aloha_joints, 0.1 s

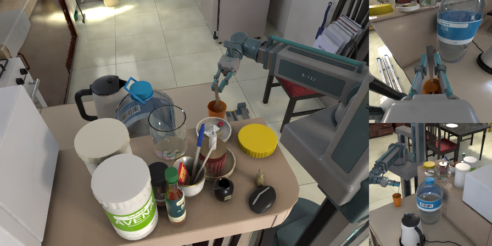R joints -22 87 15 15 76 -106 84, 365 353 220, -62 76 -22, 78 63 -2, 13. Torso joints 688. Base. Camera -300 751 842, 64 -25 -72, -41 -91 -4
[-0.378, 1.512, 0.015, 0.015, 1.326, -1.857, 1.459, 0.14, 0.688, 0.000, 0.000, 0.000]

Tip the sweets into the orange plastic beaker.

[-0.320, 1.437, 0.022, 0.022, 1.477, -1.926, 1.425, 0.00, 0.688, 0.000, 0.000, 0.000]
